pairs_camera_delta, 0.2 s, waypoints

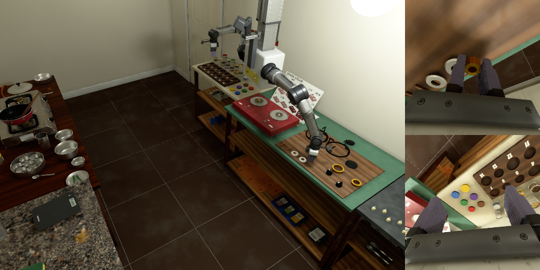R 99 -764 2570, 1 78 63, -8 -63 78, 94. L 737 159 1884, 1 78 63, -32 60 -73, 24. Base. Camera 2165, -1 -78 -63

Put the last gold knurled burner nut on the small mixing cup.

R: position x=+0 y=+0 z=+0 | L: position x=-3 y=-19 z=+6 rotation rx=-0.2 ry=-14.9 rz=-12.0 grip=-5
